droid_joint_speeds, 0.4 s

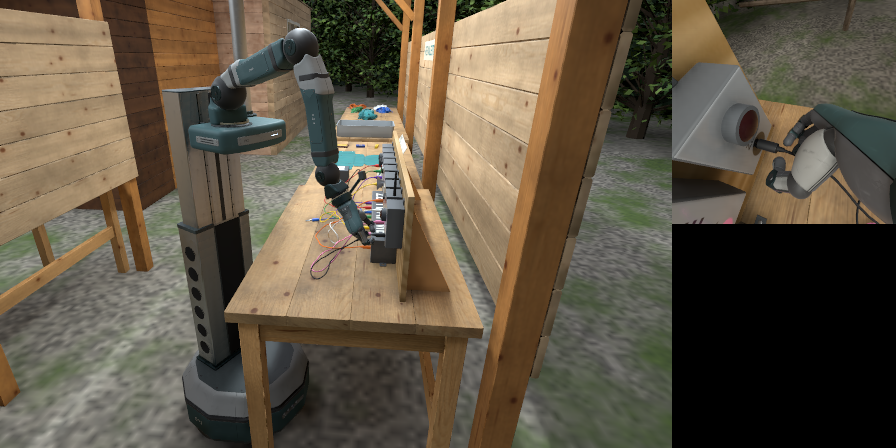R joints 0 61 110 -28 83, 613 37 1004, 42 60 -68, 44 -79 -42, 11, tips 18 29 107, 17 66 107, 6 43 74. Torso joints 915. Base. Camera 1137 -914 1509, -53 75 -39, 82 58 1

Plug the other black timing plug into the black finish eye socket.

[0.05, -0.07, 0.14, -0.07, 0.00, 0.89, 0.000, 0.000, 0.000, 0.000, 0.000, 0.000, 0.000, 0.002, 0.003, 0.000, -0.001, 0.000, -0.002]
